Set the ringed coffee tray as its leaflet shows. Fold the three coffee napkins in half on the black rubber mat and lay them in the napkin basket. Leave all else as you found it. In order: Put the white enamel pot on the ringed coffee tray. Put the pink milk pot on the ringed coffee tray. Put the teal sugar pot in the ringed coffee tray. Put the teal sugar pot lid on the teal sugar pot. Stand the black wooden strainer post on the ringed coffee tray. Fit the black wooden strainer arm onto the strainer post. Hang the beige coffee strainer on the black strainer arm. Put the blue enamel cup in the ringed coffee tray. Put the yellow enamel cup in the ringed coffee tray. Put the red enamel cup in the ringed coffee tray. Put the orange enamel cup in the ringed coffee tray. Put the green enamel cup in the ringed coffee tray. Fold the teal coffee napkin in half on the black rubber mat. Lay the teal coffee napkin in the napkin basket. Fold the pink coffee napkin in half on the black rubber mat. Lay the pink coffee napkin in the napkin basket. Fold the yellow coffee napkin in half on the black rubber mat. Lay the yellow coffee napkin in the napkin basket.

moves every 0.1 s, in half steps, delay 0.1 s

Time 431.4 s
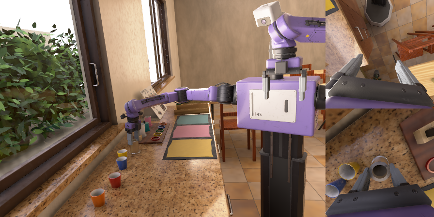C514 R442623562488599507549500587055e523566598 L593549430500600500577500436094e675511423

R501454498
R500444500
R502434501
R500430500
R500432500
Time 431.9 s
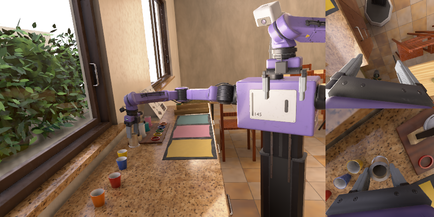C514 R442610562488599507549500587055e523565598 L593549430500600500577500436094e675511423

R500440500
R501456498
R501472498
R500486500
hold
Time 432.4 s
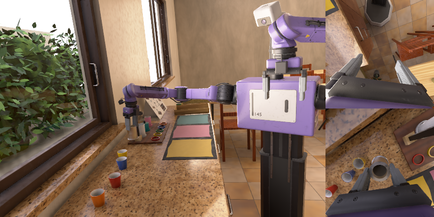C514 R442601562488599507549500587055e522564596 L593549430500600500577500436094e675511423

R500498500
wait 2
R501504498
R501512498
R502528501
R502540501
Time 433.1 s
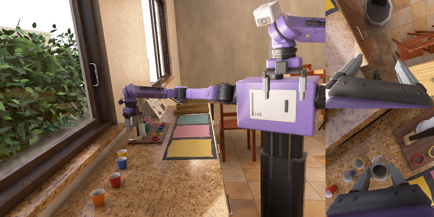C514 R442603562488599507549500587055e522564597 L593549430500600500577500436094e675511423

R500554500
R500562500
R500564500
R500558500
R502548501
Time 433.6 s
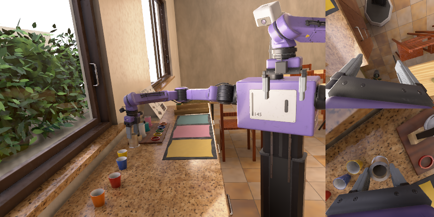C514 R442617562488599507549500587055e523566598 L593549430500600500577500436094e675511423

R503536500
R503524500
R501514498
R500508500
R500502500
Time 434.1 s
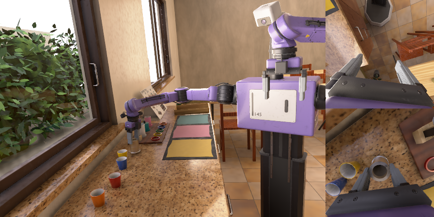C514 R442623562488599507549500587055e523566598 L593549430500600500577500436094e675511423

hold
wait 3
R501496498
hold
hold
hold
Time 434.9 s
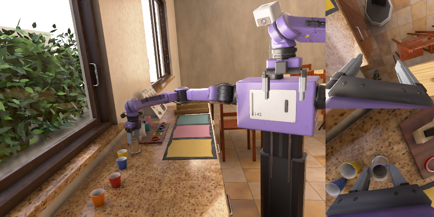C514 R442622562488599507549500587055e523566598 L593549430500600500577500436094e675511423

hold
R500502500
R500506500
R502508501
R502506501
R502506501
R500504500
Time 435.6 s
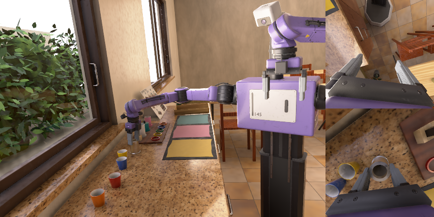C514 R442624562488599507549500587055e523566598 L593549430500600500577500436094e675511423

hold
hold
hold
hold
R501502498
hold
R500502500
R500500500
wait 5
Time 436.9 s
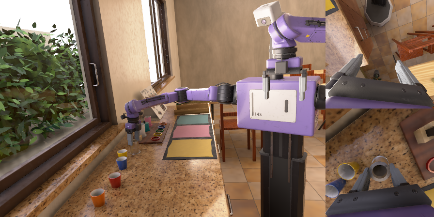C514 R442624562488599507549500587055e523566598 L593549430500600500577500436094e675511423

R500500500500500500511
hold
hold
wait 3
R500494500
R500490500
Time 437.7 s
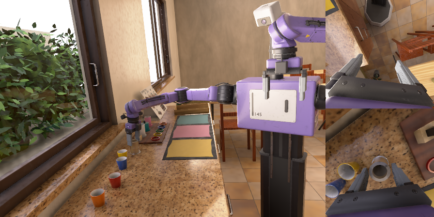C514 R442624562488599507549500587066e523566598 L593549430500600500577500436094e675511423

hold
hold
hold
R500498500500500500494
hold
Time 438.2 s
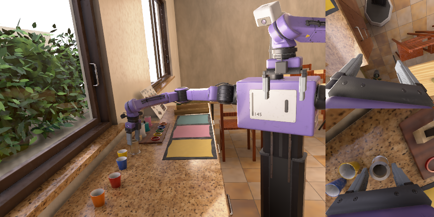C514 R442623562488599507549500587060e523566598 L593549430500600500577500436094e675511423

R500500500500500500494
hold
R500500500500500500494
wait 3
R501496498
R501492498
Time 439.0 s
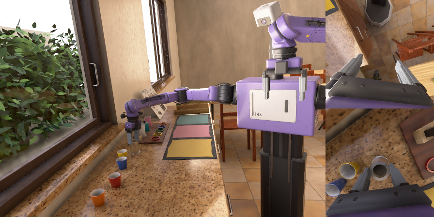C514 R442623562488599507549500587055e523566598 L593549430500600500577500436094e675511423

R500484500
R500476500
R500466500
R500458500
R500448500
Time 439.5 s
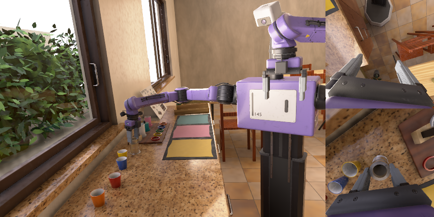C514 R442618562488599507549500587055e523566598 L593549430500600500577500436094e675511423

R500444500
R501446498
R500454500
R500466500
R500478500
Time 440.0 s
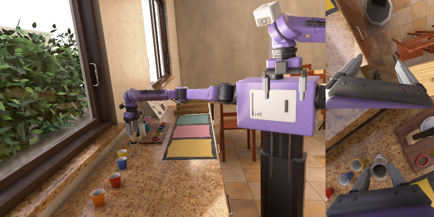C514 R442607562488599507549500587055e522565597 L593549430500600500577500436094e675511423

hold
R501496498
hold
hold
R502492504500502500500
R503482508500504500500
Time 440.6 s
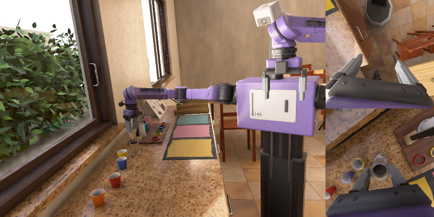C514 R442605562488599507549500587055e522565597 L593549430500600500577500436094e675511423

R508464515500506500500
R510446522500510500500
R513428527500514500500
R514416533500516500500
R517412538500518500500
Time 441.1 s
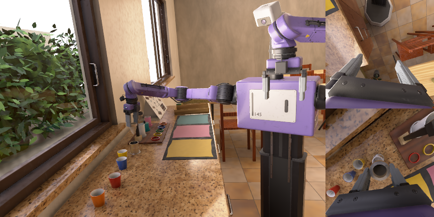C514 R444594566488599507555500583055e523564598 L593549430500600500577500436094e675511423

R516412546501520498500
R513420559501522498500
R510432569501524498500
R506454570501522498500
R502472568503520500500
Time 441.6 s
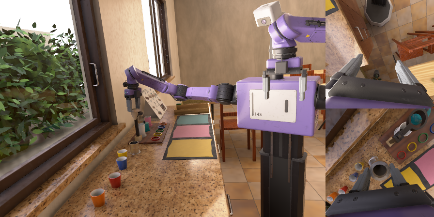C514 R447576579490599509568501573055e522562597 L593549430500600500577500436094e675511423

R502484565503518500500
R501490572502518501500
R500492587500520500500
R501496598500524500500
R499496602500524500500
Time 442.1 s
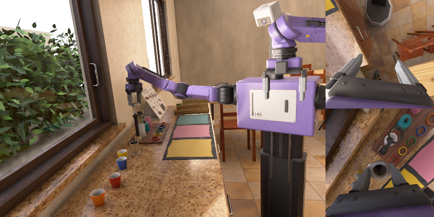C514 R448572596492599511579500562055e524560599 L593549430500600500577500436094e675511423

R498496601502526501500
R496498600502524501500
R498512585502522501500
R501530569503516500500
R500544543503510500500
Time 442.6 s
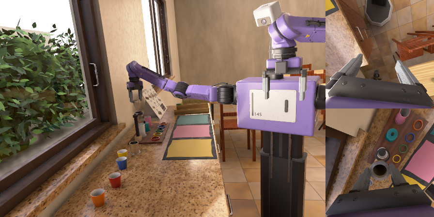C514 R447573618494599511589500546055e523559598 L593549430500600500577500436094e675511423

R500552521
R499550507
R502542501
R501530498
R501518498
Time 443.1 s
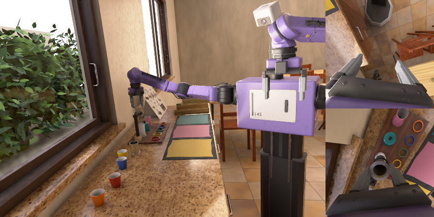C514 R447584622494599513590499543055e527561603 L593549430500600500577500436094e675511423

R500510500
hold
hold
hold
R501500498
R501504498
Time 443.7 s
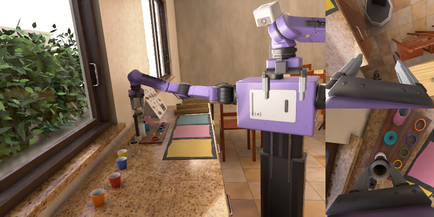C514 R447586622494599512590500543055e528562603 L593549430500600500577500436094e675511423

R500510500500502500500
R500512500
R500512500
R500508500
R500506500
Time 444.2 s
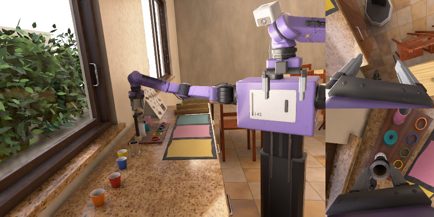C514 R447589622495599513591500542055e529562604 L593549430500600500577500436094e675511423

R500506500
R500508500
R500508500e507494504
R500508500
R501506498499500502500
